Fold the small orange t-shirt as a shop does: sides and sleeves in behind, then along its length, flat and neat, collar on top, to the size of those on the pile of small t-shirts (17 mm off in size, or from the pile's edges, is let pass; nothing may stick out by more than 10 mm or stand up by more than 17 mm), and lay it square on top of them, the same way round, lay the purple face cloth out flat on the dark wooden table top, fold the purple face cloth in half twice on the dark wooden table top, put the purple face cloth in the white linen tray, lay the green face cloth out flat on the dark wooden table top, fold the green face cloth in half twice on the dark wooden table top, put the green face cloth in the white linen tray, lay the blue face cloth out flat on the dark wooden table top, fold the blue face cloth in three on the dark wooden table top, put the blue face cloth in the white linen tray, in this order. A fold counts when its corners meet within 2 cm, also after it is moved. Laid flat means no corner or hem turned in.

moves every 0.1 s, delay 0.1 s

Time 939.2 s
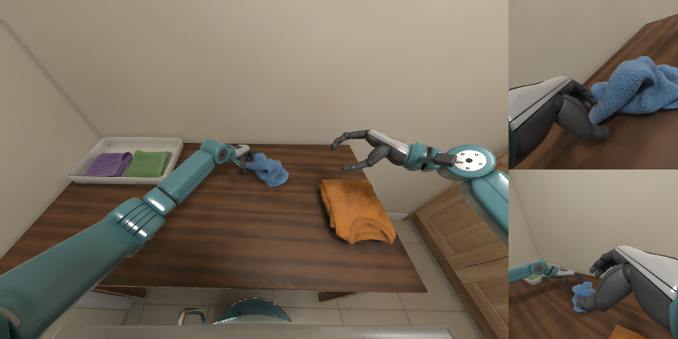C548 R560579332417555501484474595056t515511624i521582625m504583625e622577241 L495632373524597505463514408050t515486625i521421625m504421625e436586287 E500549

L500502500t501480496i500513498m500507499
Lt499506500i500497500m500500501
Lt499512502i500492501m500497501
Lt499510502i500493501m500500501
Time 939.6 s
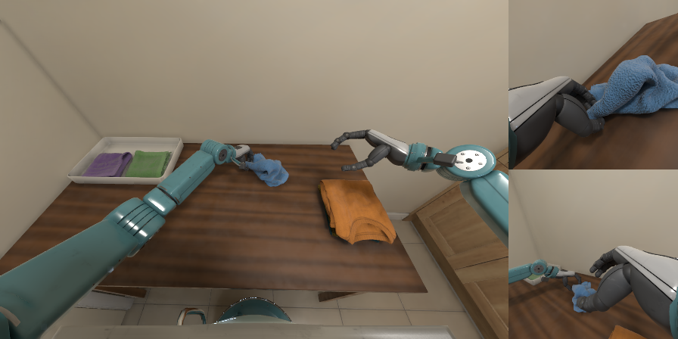C548 R560579332417555501484474595056t515511624i521582625m504583625e622577241 L495632373524597505463514408034t515475623i521428625m504425625e436586287 E500549

Lt500502501i500498501m500502500
Lt500498501i500501501m500503500
Lt500497500i500504500m500504499
Lt500499500i500503500m500501500
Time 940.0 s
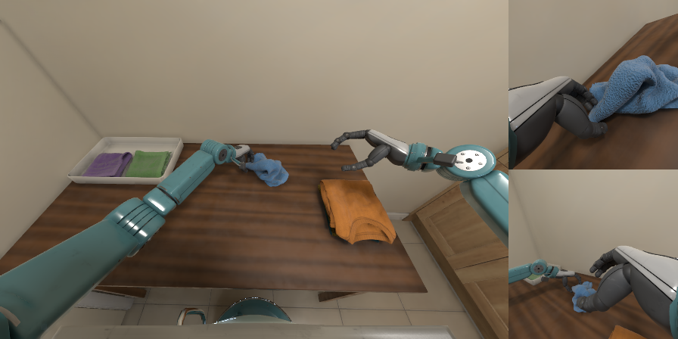C548 R560579332417555501484474595056t515511624i521582625m504583625e622577241 L495632373524597505463514408039t515479624i521424626m504426625e436586287 E500549

Lt500495499i500504499m500502499
Lt501488497i500508498m500504499
Lt501482495i500512497m500506498
Lt501487497i500509498m500505499
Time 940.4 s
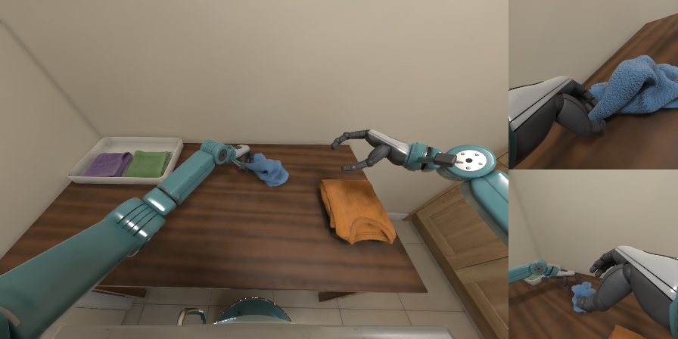C548 R560579332417555501484474595056t515511624i521582625m504583625e622577241 L494632373524597505463514408021t516467622i521433624m504431624e436586287 E500549

Lt501492498i500506499m500504499
Lt500495500i499505500m500504500
Lt500495499
Lt500494499i500506499m500504500
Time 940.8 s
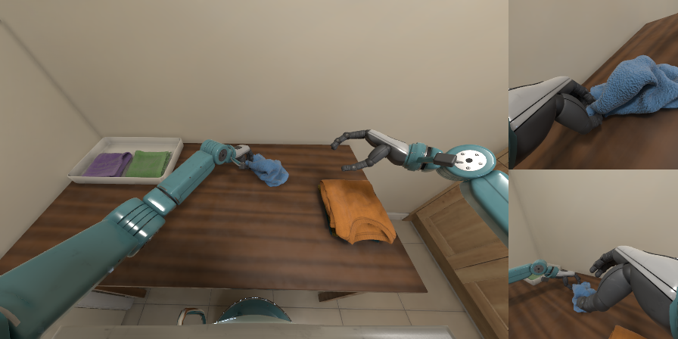C548 R560579332417555501484474595056t515511624i521582625m504583625e622577241 L495632373524597505463514408009t516460621i521437624m504436624e436586287 E500549

Lt501493498i500507498m500504499
L500501500t501493498i500508498m500504499
Lt501492498i500509498m500504500
hold
Lt500491497i499510497m500504499
Lt500490497i499511497m500505499
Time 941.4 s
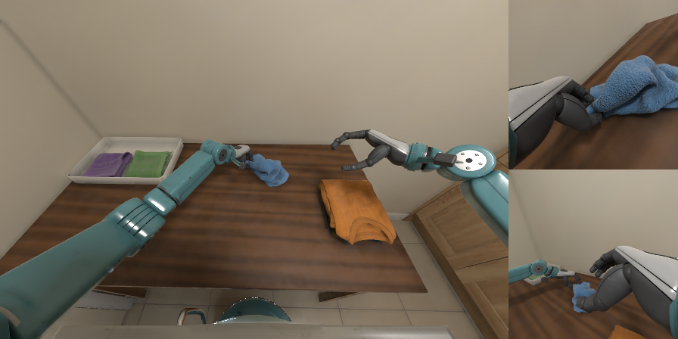C548 R560579332417555501484474595056t515511624i521582625m504583625e622577241 L495632373524597505463514408004t516459622i521438625m504441624e436586287 E500549

hold
hold
Lt501489496i500512496m500505498
Lt501488496
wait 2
Li499513496
Lm501505498
hold
Lt501487495
L500498500m500506498
L500491499
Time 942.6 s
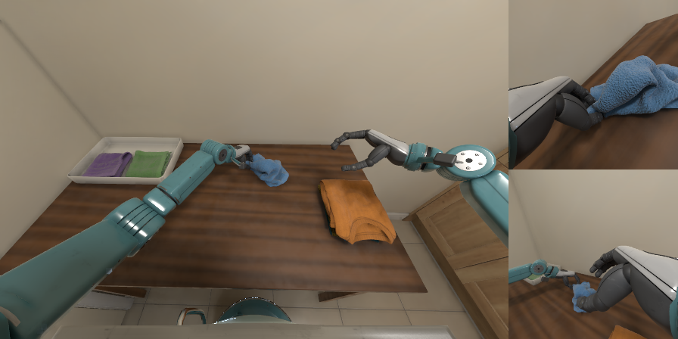C548 R560579332417555501484474595056t515511624i521582625m504583625e622577241 L494632373524597505463514408004t517459622i521439625m505442625e436586287 E500549

L500482499
L500473498500501499500
L499469498
L498468498500499499500
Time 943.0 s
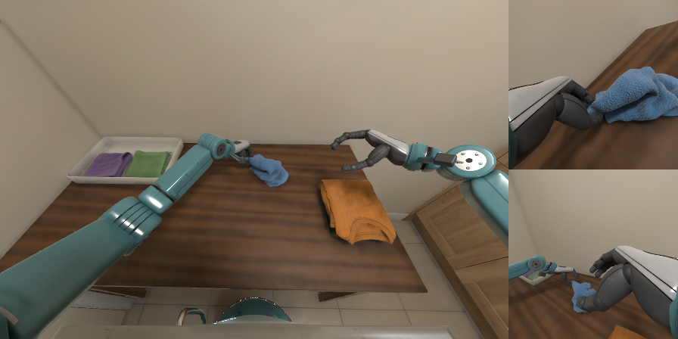C548 R560579332417555501484474595056t515511624i521582625m504583625e622577241 L494624372525597505462514409003t517459622i521439625m504442625e434586288 E500549

L498468497500498498500
L498468495499498498500
L497468495499498497500
L496468495500497497500
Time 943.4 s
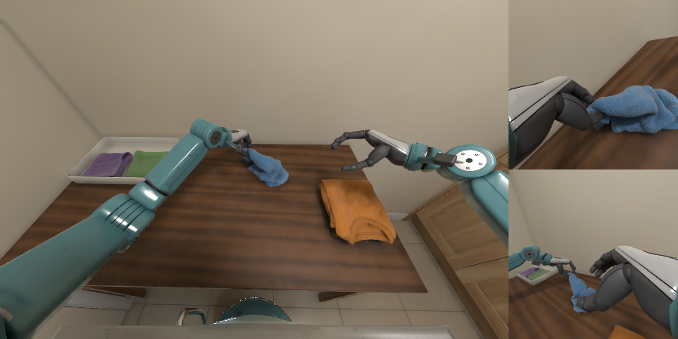C548 R560579332417555501484474595056t515511624i521582625m504583625e622577241 L493609371528596505465515407003t516459622i521439625m504442625e430583289 E500549

L496469494500497497500
L496469493500497497500
L496469492500497497500i499514495
L495469491500497497500
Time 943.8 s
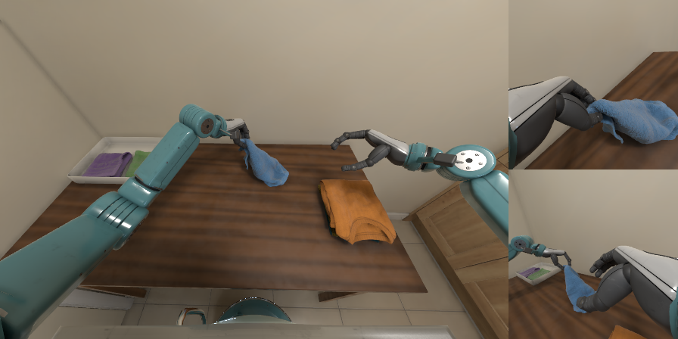C548 R560579332417555501484474595056t515511624i521582625m504583625e622577241 L492596368532595507470516406003t516459622i521439625m504442625e427582289 E500549

L495473492500498497500
L496479494500498498500
L498487496
hold
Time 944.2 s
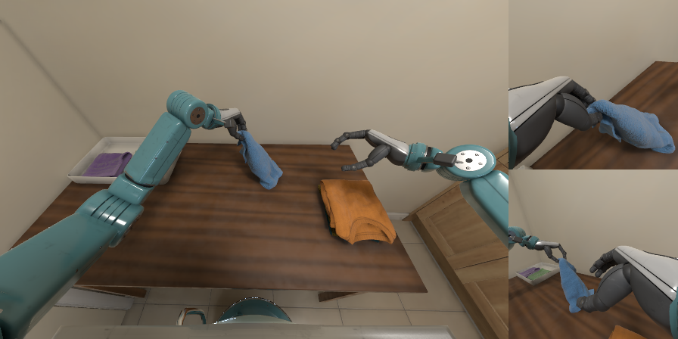C548 R560579332417555501484474595056t515511624i521582625m504583625e622577241 L490587365534594508473517405003t516459622i521439625m504442625e425581290 E500549

hold
L500500500500500499500
hold
hold
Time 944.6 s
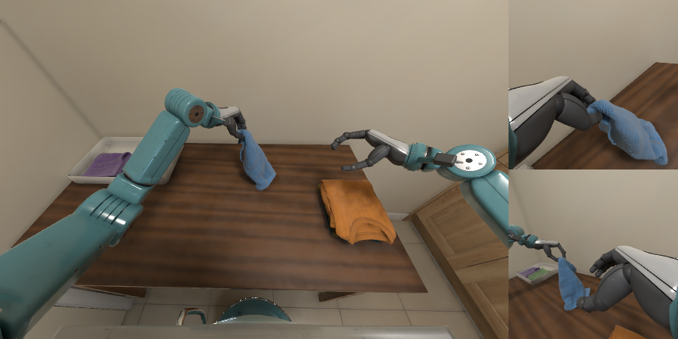C548 R560579332417555501484474595056t515511624i521582625m504583625e622577241 L490586365535593508474517405003t516459622i521439625m504442625e425581290 E500549

hold
hold
hold
hold
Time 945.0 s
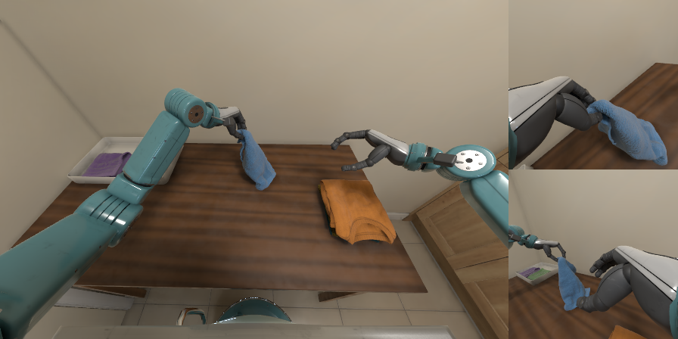C548 R560579332417555501484474595056t515511624i521582625m504583625e622577241 L490586365535593508474517405003t516459622i521439625m504442625e425581290 E500549

hold
hold
hold
hold
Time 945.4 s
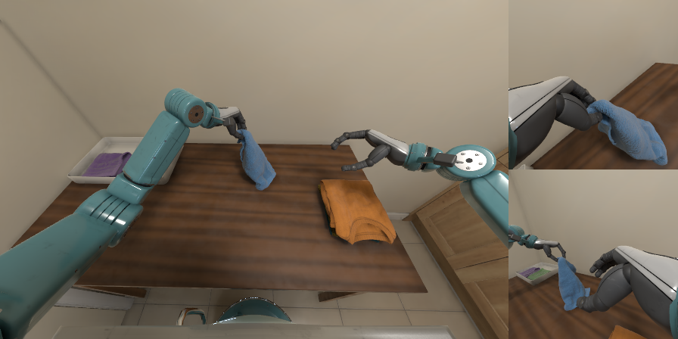C548 R560579332417555501484474595056t515511624i521582625m504583625e622577241 L490587365535593508474517405003t516459622i521439625m504442625e425581290 E500549

hold
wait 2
L499493499
L497485498500499499500
L495476496500499498500
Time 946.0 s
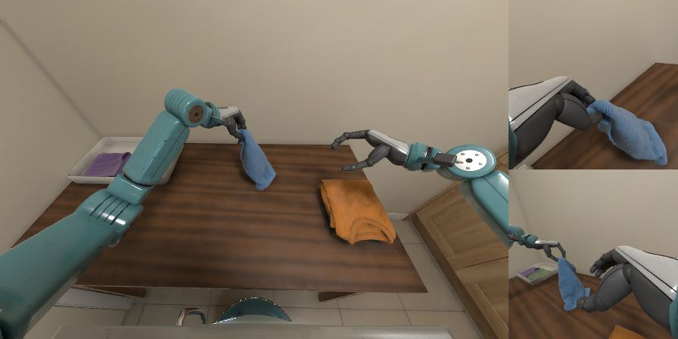C548 R560579332417555501484474595056t515511624i521582625m504583625e622577241 L490585365535593508474518405003t516459622i521439625m504442625e425580290 E500549

L494471494500499497500e493490505
L493468494501498497500e492488506
L493467494501498497500
L493467493500498497500
